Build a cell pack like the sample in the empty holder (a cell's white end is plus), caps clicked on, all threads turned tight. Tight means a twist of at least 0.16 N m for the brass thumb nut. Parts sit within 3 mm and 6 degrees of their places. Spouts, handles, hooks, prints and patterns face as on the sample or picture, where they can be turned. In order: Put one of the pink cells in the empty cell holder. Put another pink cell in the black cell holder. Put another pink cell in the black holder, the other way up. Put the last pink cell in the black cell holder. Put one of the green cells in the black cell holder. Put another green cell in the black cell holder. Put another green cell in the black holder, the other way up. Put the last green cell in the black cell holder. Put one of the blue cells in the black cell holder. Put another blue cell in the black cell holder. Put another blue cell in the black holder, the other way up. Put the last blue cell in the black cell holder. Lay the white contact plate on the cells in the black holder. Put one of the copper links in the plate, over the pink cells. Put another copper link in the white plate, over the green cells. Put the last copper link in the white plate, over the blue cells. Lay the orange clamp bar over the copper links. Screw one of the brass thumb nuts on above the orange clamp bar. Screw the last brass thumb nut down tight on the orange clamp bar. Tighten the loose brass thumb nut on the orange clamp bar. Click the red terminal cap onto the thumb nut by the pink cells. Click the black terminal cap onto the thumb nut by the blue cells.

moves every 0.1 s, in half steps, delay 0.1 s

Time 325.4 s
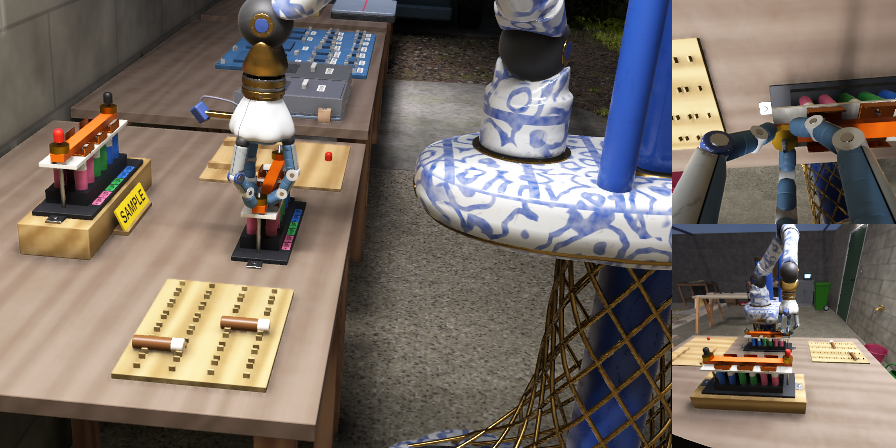C523 R479615543499600500564501577019t500484646i518504646m487512646e546505542

Ri470500485m517477485
hold
Rt500515493i476498489m516485489
Rt500505498i492499497m505494497
Rt500499500i501500500m499500500
Rt500499500i501501500m499500500
Rt500499500i501501500m498501500
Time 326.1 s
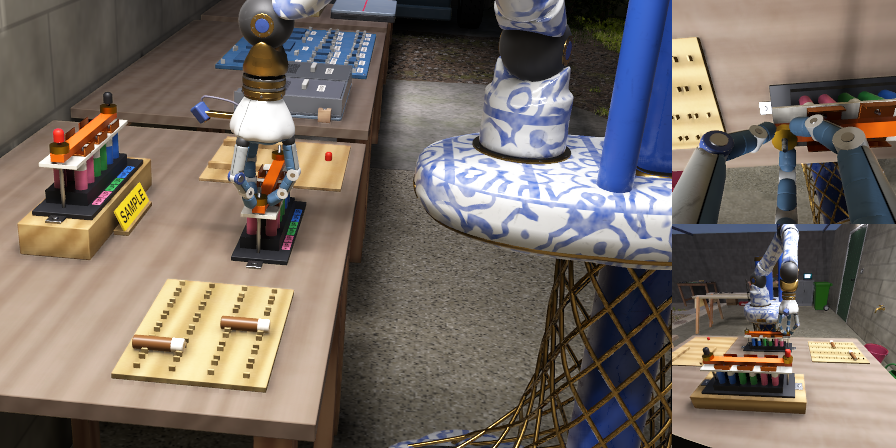C523 R480615543500600500564501577022t500481647i520505646m487512646e546505542

Rt500499499i501501500m498501500
Rt500494499i504504500m494502500
R500498500t500488499i507508500m490503500
Rt500490500i505508500m491502500
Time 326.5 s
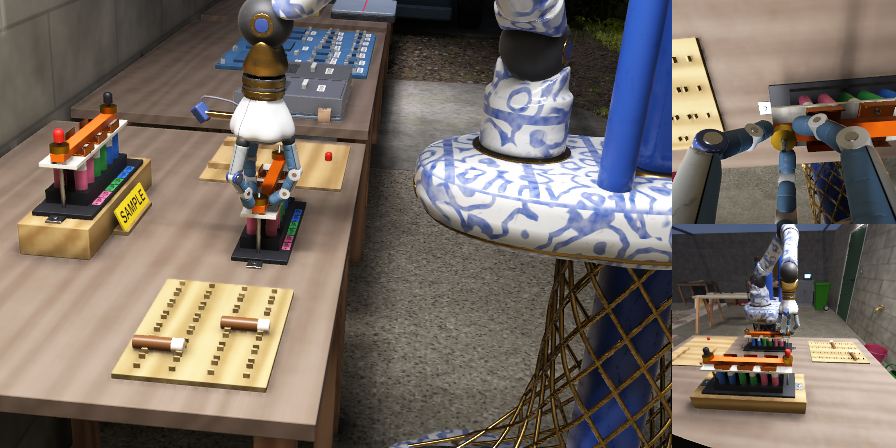C523 R479615543500600500564501577030t500477646i522507646m483514646e546505542

Rt500495500
R500500500m497500500
Ri500502500
hold
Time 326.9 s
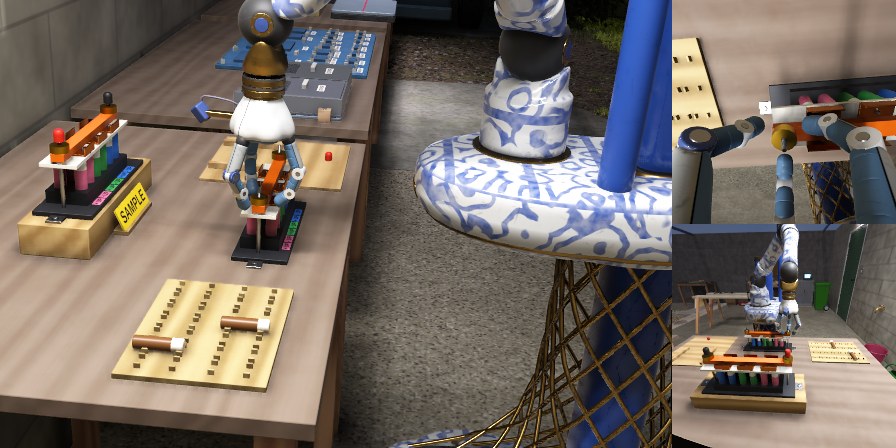C523 R479615543500600500564501577043t500470646i526514646m475515646e546505542

R500498500
R500496500
R500490500500494500500i500501501m499500501
R500482500500484500500
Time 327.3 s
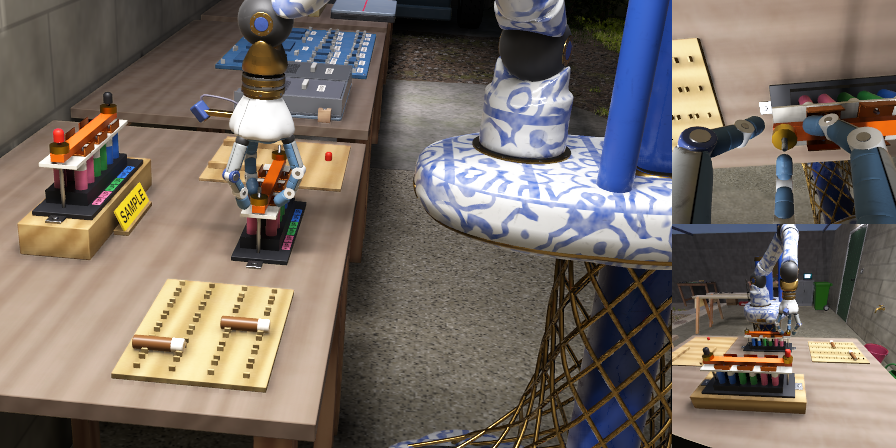C523 R479615543500600500564501577044t500470646i526515646m475515646e546505543

R501470502500460500500
R501464504502434499500
R501468514502412499500
R502474522500400497500
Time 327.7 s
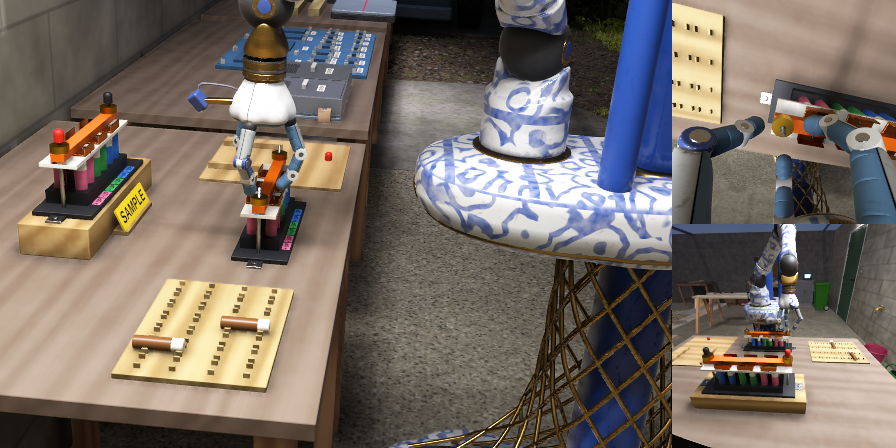C523 R480608544500600500523500597045t500470646i526515647m474515647e547499549

R502480532500394497500
R503486539502392499500
R504492543502392499500
R504496543502396499500
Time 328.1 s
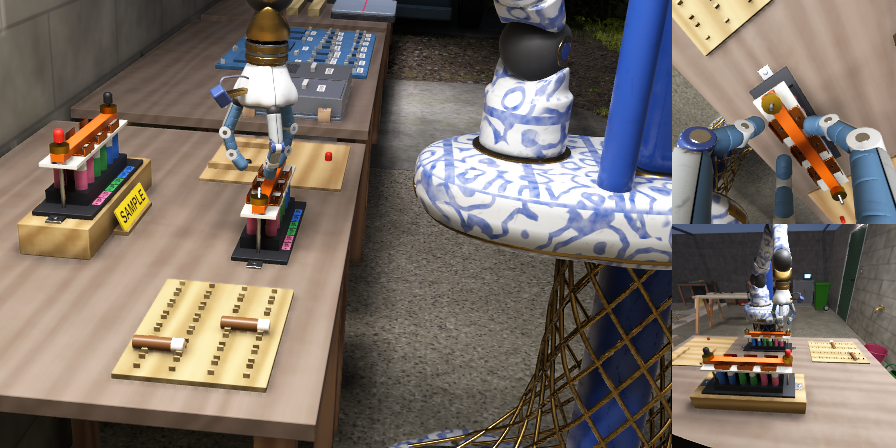C523 R480604552500600500447500585045t500470646i526516647m474515647e546494560

R504498543502394499500
R504500543500394497500e495490535
R505500545500392497500
R504500543502392499500
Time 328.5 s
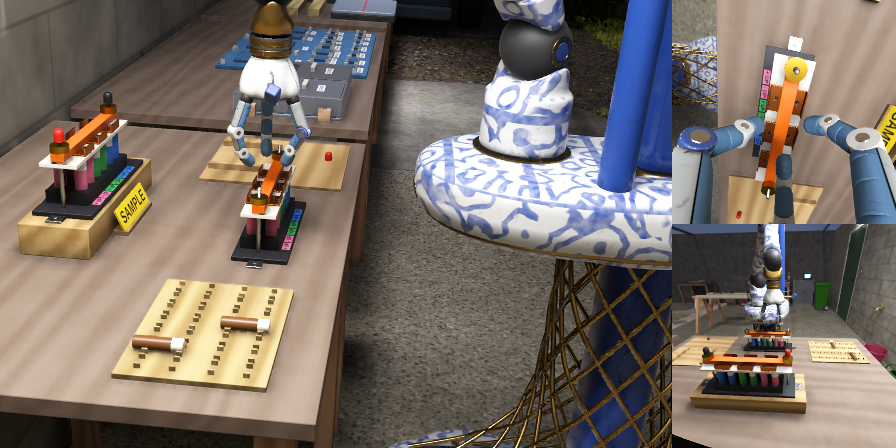C523 R481604562500600500402500521045t500470646i526516647m474515647e545492568

R502500544502394499500
R505500545502394499500
R505500545502392499500
R505500545502392499500
